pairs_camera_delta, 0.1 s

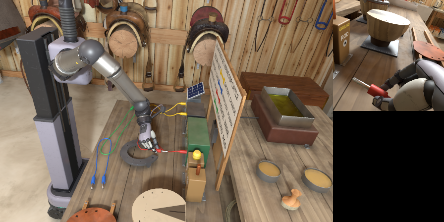R -44 160 982, 46 83 31, -30 48 -83, 3, tips 14 28 104, 14 50 105, 5 38 53, -9 36 47. Base. Camera 759, 7 -84 -54

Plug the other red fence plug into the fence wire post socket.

position x=+31 y=+31 z=-30 rotation rx=+1.4 ry=-9.3 rz=-2.1 grip=-3 thumb thumb_x=+2 thumb_y=+15 thumb_z=-5 index index_x=+1 index_y=-15 index_z=-6 middle middle_x=+0 middle_y=-1 middle_z=+1 ring ring_x=+0 ring_y=+0 ring_z=+0 | base forward=+0 left=+0 turn_left=+0.0
